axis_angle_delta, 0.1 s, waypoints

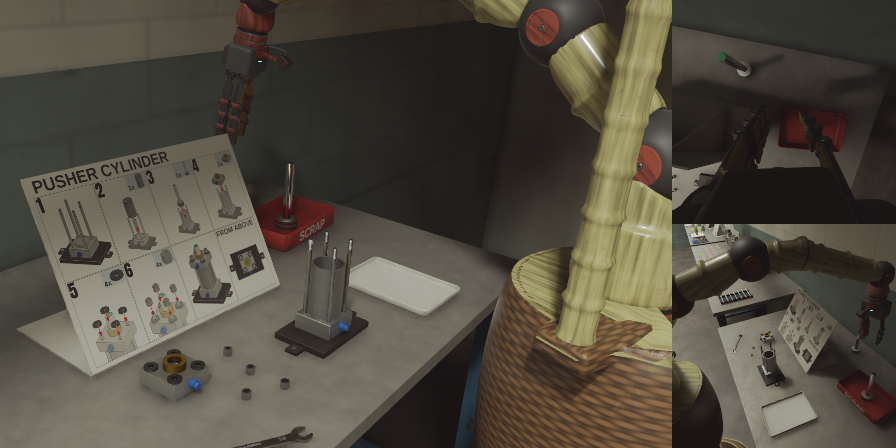R 850 187 237, 13 9 -99, 56 -83 0, 50. Base. Camera -470 909 641, 74 -56 -37, -58 -81 9

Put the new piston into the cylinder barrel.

position: 1.2 6.4 0.2; rotation: 0.39 -0.48 0.79 8.9
base: 0.0 0.0 0.0
